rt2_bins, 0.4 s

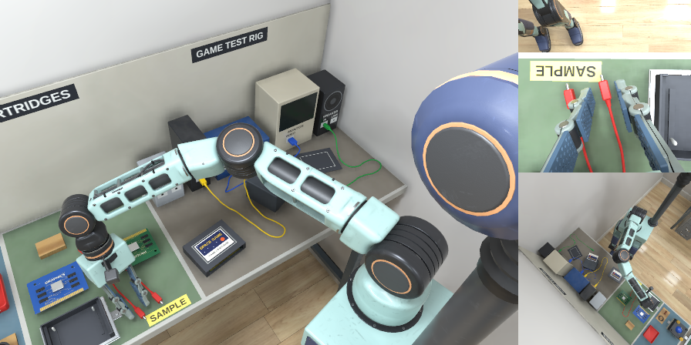R 453 340 41, -35 -2 -94, -6 100 0, 31. Base. Camera -37 451 965, 46 -50 -73, -71 -70 3

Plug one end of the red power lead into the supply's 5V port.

0 126 128 117 128 128 128 198 128 128 128
